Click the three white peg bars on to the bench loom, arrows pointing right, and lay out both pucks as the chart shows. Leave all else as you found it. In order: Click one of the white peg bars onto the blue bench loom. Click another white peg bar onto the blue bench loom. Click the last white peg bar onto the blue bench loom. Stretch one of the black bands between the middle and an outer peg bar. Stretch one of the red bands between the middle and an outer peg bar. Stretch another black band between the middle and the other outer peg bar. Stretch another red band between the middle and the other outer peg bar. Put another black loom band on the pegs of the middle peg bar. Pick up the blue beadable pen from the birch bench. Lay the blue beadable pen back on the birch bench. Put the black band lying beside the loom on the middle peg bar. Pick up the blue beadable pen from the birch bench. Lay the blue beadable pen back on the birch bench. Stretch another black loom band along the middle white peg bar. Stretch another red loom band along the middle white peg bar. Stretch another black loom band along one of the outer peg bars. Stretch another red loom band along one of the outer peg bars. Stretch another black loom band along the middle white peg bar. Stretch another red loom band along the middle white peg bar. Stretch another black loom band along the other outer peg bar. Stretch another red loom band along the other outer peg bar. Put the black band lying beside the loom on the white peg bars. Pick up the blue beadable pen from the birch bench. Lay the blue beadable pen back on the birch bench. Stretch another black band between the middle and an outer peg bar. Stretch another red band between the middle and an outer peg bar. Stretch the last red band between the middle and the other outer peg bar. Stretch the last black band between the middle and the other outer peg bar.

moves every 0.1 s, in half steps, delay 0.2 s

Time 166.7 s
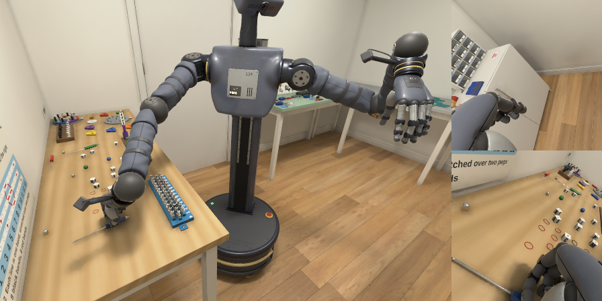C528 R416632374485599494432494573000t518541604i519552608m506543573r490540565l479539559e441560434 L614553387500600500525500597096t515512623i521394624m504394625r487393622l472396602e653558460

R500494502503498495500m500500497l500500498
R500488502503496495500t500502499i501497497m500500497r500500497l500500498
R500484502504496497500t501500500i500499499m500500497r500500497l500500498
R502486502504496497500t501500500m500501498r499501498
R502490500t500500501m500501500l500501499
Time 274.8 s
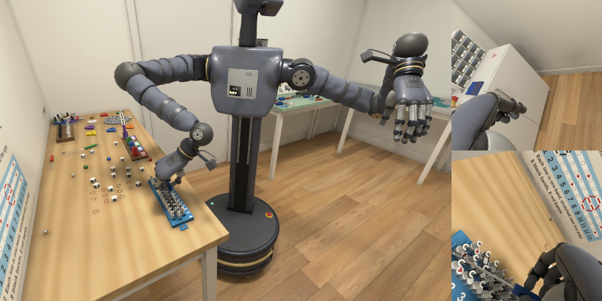C528 R456616399483596524418500442001t518534606i519557608m507544566r490542558l479541553e421534439 L614553387500600500525500597096t515512623i521394624m504394625r487393622l472396602e653558460

R496510509484502489500
R496510509484502489500
R495510507482502489500
R497510507481502487500
R495510507483502487500
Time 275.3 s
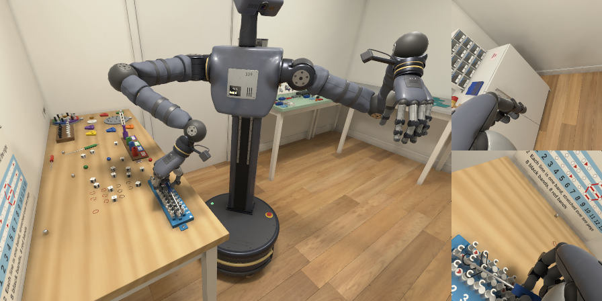C528 R455618401494599508417500443001t518534606i519557608m507544566r490542558l479541553e414536445 L614553387500600500525500597096t515512623i521394624m504394625r487393622l472396602e653558460

R493510505484502489500
R491510504482504489500
R489508504484504489500
R489506504486502490500
R491504504489500494500
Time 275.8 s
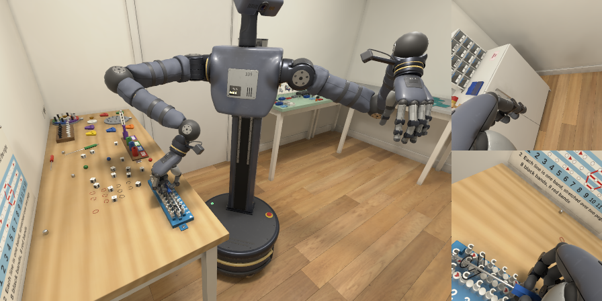C528 R454621401505600492416500446001t518534606i519557608m507544566r490542558l479541553e407539452 L614553387500600500525500597096t515512623i521394624m504394625r487393622l472396602e653558460

R496502503
hold
hold
hold
hold
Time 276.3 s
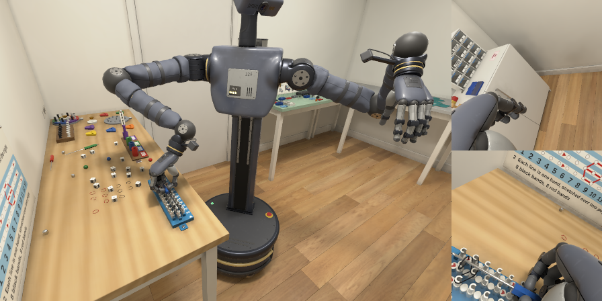C528 R453622402509599486416500446001t518534606i519557608m507544566r490542558l479541553e405540454 L614553387500600500525500597096t515512623i521394624m504394625r487393622l472396602e653558460

R498496500498500498500
R494494499493500495500
R486492499491498496500
R474492501493498495500
R462496501495496497500
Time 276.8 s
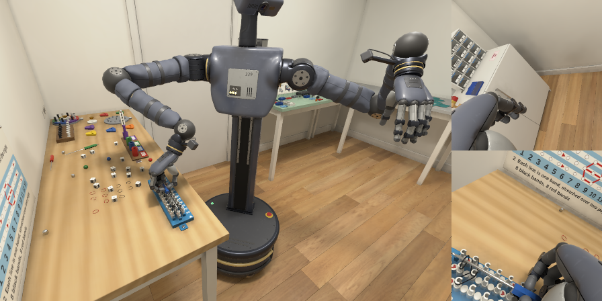C528 R452621401511598483416500446001t518534606i519557608m507544566r490542558l479541553e403540457 L614553387500600500525500597096t515512623i521394624m504394625r487393622l472396602e653558460

R452500503498494498500
R445502502500494500500
R443502502500494500500e473484544
R445506502500494500500
R449512501500492502500
